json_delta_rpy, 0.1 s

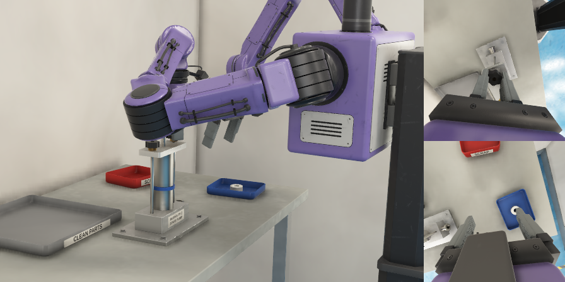R 466 -176 983, 34 -3 -94, -10 -99 0, 94. L 452 81 1039, 0 -1 -100, -88 48 -1, 28. Base. Camera -411 1482 1348, 47 -86 -19, -88 -48 3

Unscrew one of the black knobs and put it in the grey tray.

{"left": {"grip": 0.00}}
